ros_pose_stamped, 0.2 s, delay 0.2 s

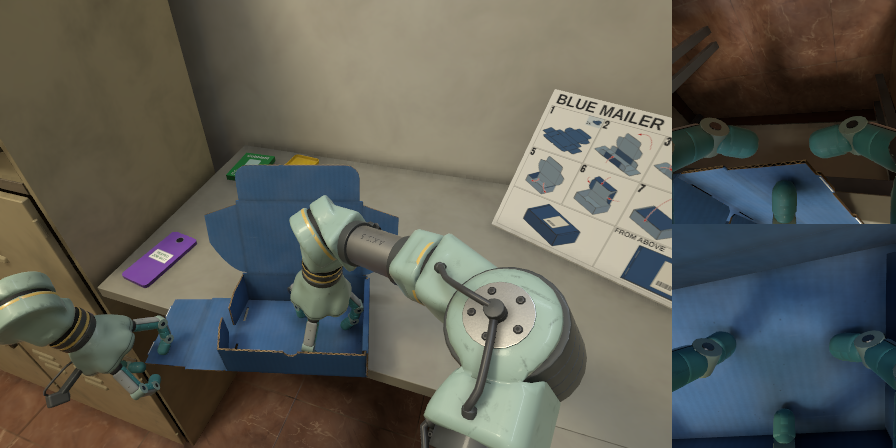R 522 -24 20, 3 11 -99, -43 -90 -11, 75, tips 0 -47 146, 39 22 145, -39 23 146. L 380 219 -5, 30 -29 -91, -21 91 -36, 39, tips 0 28 133, 24 -14 133, -24 -14 132. Base. Camera 136 -226 615, 71 29 -64, 34 -94 -5
right_pose: {position: {x: 0.5222, y: -0.0244, z: 0.0197}, orientation: {x: -0.974, y: 0.219, z: -0.001, w: 0.057}}
right_gripper: {position: 0.0751}
right_thumb: {thumb_x: 0.0000, thumb_y: -0.0467, thumb_z: 0.1462}
right_index: {index_x: 0.0387, index_y: 0.0221, index_z: 0.1451}
right_middle: {middle_x: -0.0391, middle_y: 0.0229, middle_z: 0.1465}
left_pose: {position: {x: 0.3800, y: 0.2191, z: -0.0053}, orientation: {x: -0.133, y: 0.968, z: -0.168, w: 0.131}}
left_gripper: {position: 0.0394}
left_thumb: {thumb_x: 0.0000, thumb_y: 0.0277, thumb_z: 0.1328}
left_index: {index_x: 0.0240, index_y: -0.0139, index_z: 0.1326}
left_middle: {middle_x: -0.0241, middle_y: -0.0136, middle_z: 0.1320}
base: {forward: 0.0000, left: 0.0000, turn_left: 0.000}

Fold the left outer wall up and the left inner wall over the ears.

right_pose: {position: {x: 0.5238, y: -0.0261, z: -0.0006}, orientation: {x: -0.974, y: 0.214, z: 0.020, w: 0.068}}
right_gripper: {position: 0.0921}
right_thumb: {thumb_x: 0.0000, thumb_y: -0.0460, thumb_z: 0.1460}
right_index: {index_x: 0.0618, index_y: 0.0281, index_z: 0.1481}
right_middle: {middle_x: -0.0411, middle_y: 0.0229, middle_z: 0.1474}
left_pose: {position: {x: 0.3905, y: 0.1987, z: 0.0071}, orientation: {x: -0.121, y: 0.970, z: -0.163, w: 0.131}}
left_gripper: {position: 0.0413}
left_thumb: {thumb_x: 0.0000, thumb_y: 0.0292, thumb_z: 0.1328}
left_index: {index_x: 0.0256, index_y: -0.0148, index_z: 0.1326}
left_middle: {middle_x: -0.0256, middle_y: -0.0150, middle_z: 0.1329}
